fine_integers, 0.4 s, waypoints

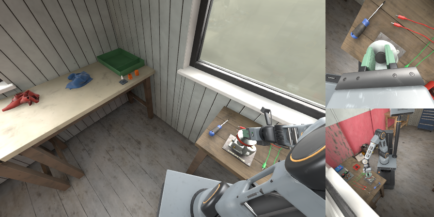R 395 -167 951, 51 13 -85, 25 -97 0, 27. Base. Head 12 49. Camera 17 182 1476, 64 14 -75, 21 -98 0
39546,-16673,95080,-29349,-3801,-8333,2662,0,0,0,2084,8553

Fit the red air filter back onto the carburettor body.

36779,-17459,101598,-29284,-3753,-8331,7728,2,-1,4,2082,8553
